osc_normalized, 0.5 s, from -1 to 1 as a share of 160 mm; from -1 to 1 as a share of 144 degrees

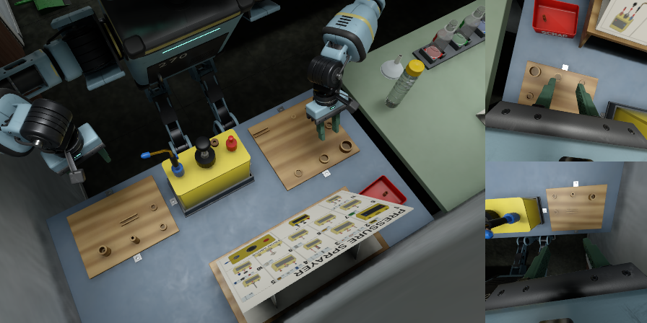R 359 -364 361, -1 1 -100, 16 -99 -2, 64. L 505 254 200, 40 1 -92, 3 -100 0, 40. Base. Camera 824 -215 1141, -35 20 -92, 49 87 0

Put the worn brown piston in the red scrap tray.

[0.000, 0.000, 0.000, 0.000, 0.000, 0.000, -0.16, -0.438, -0.650, 0.371, -0.001, 0.000, -0.056, 0.27, 0.000, 0.000, 0.000]
